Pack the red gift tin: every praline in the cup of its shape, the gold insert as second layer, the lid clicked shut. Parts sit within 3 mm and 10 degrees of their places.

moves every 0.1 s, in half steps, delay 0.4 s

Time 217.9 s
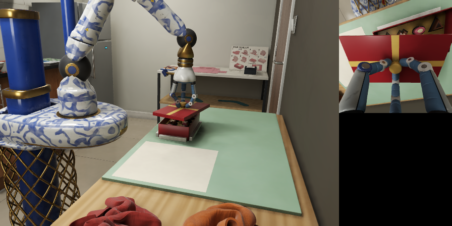C517 R517568513498600499588502547022t500481646i517509646m484510646e453457504

R502510509
hold
R499500498502500499500
hold
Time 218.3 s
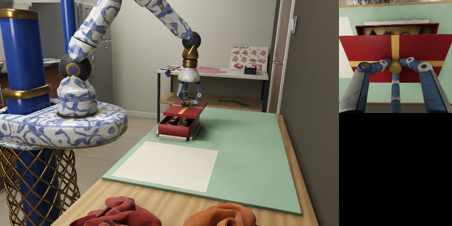C517 R522571528498600499574503568022t500481646i517509646m484510646e460461509

R500498500
hold
hold
R496508501497502503500m514491493
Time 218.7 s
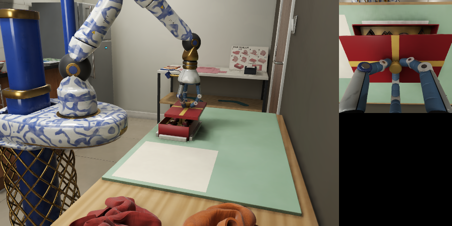C517 R522572528498600500573502569022t500481646i517509646m484510646e460462509

R491516502496504507500
R488520505497502505500
R486520507497500503500
R484522506
R486520505500500502500
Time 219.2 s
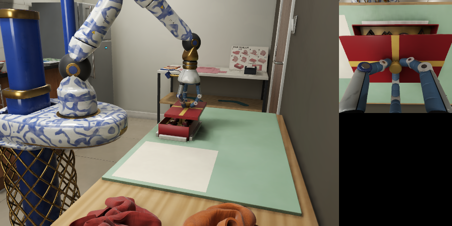C517 R522572529497600499573503568022t500481646i517509646m484510646e461462509

R489514504
R493510503
R494506501
R492502498
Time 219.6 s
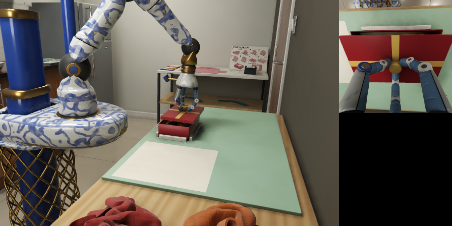C517 R519577530494600497573506568022t500481646i517509646m483510646e463464511

R493500496
R495500497
R496502499500500498500
R498504500501500496500
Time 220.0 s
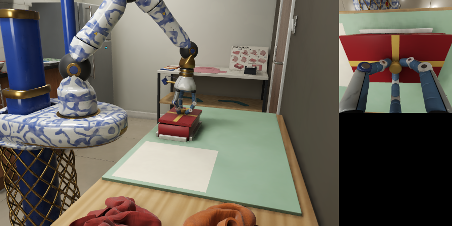C517 R517580530493600497573507568022t500481646i517509646m483510646e464464511

R498504500501500494500
R500506500501500494500
R500506500
R500504500500500498500
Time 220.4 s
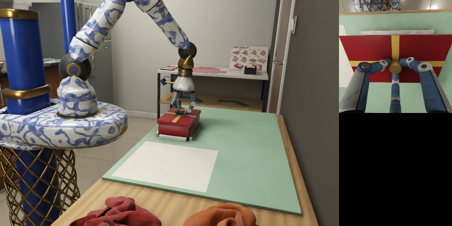C517 R516580530494600497573506568022t500481646i517509646m483510646e463464511

hold
hold
R500500500
R500504500
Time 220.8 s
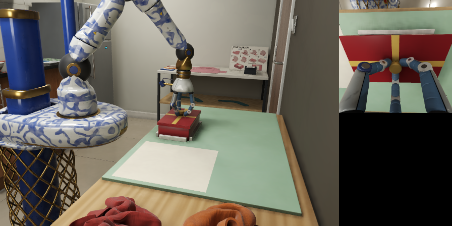C517 R516582530497600498573503568022t500481646i517509646m483510646e462463511

R500510500
R502514500
R500516500
R500516500
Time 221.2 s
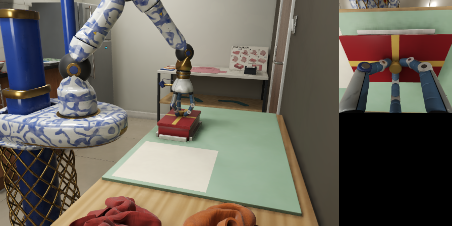C517 R516582530498600498574503568022t500481646i517509646m484510646e462463511

R500516500
R500518500
R500520500
hold
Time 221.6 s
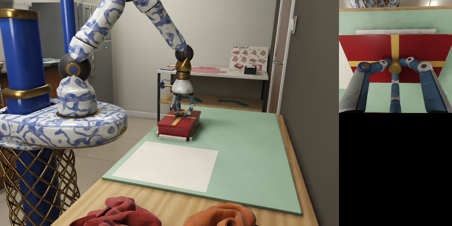C517 R516583530498600498574502568021t500481646i516508645m484509645e463464511

hold
R502502500t500506498i492496497m507496497
Rt500501500i499500500m501500500
R500504500t500499500i501500500m499501500
R500502500t500499500i501501500m499501500
R500494500t500498500i502501500m498501500
R500480500t500497500i502502500m498502500
R498458500t500491499i508506500m492505500
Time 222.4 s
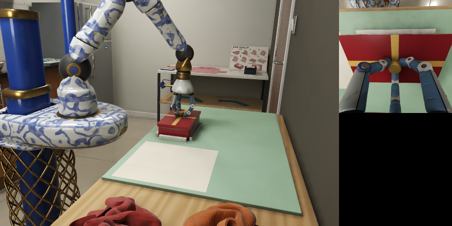C517 R516583530498600498574503568022t500480646i517508645m484508645e463464511

R494438501t500491500i508506501m492505501
R483422504t500494500
R471412508i503502501
R460412513500500500500
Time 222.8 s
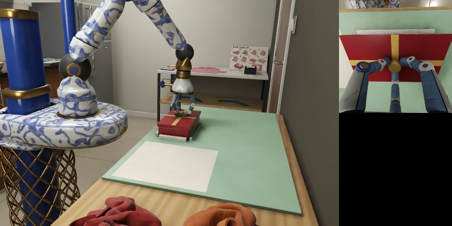C517 R516581530498600498574503568027t500477647i519509646m482510645e462463511

R451420515m499501500
R452440513
R460460511
R478480507
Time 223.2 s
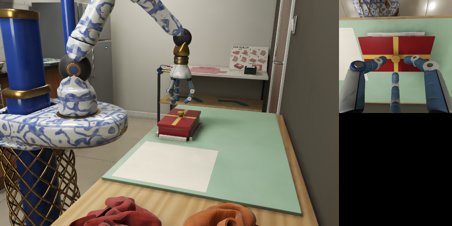C517 R512565531498600498574502568044t500469646i526515646m474514646e451457509

hold
hold
hold
hold
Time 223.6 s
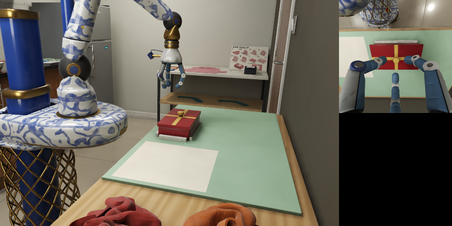C517 R503552534499600498574502568045t500469646i527515647m473515646e437452506

hold
hold
hold
hold
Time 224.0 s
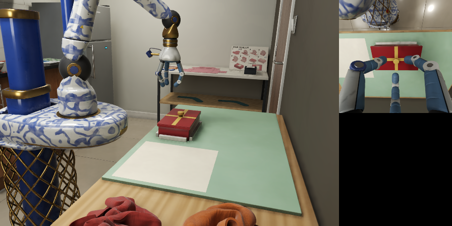C517 R502551534498600498574502568045t500469646i527515647m473515646e436452506

hold
hold
hold
hold
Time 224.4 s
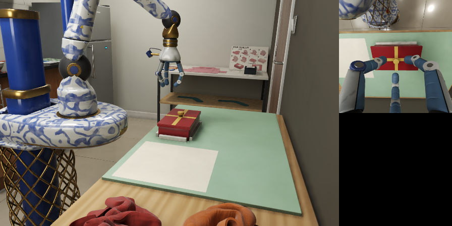C517 R502551534498600498574502568045t500469646i527515647m473515646e436452506

hold
hold
hold
hold
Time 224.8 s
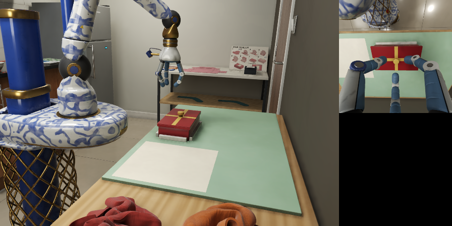C517 R502551534498600498574502568045t500469646i527515647m473515646e437452506

done
